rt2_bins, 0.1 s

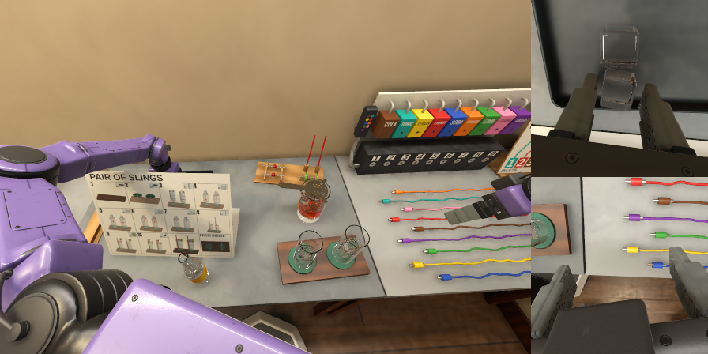R 504 -337 1118, 21 15 -97, 57 -82 0, 94. L 468 547 859, 0 0 -100, 25 -97 0, 42. Base. Head 20 51. Camera 122 26 1536, 59 21 -78, 34 -94 0

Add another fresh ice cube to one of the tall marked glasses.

0 128 128 128 128 128 128 0 128 128 128 128 128 128 140 128 128 128 128 128
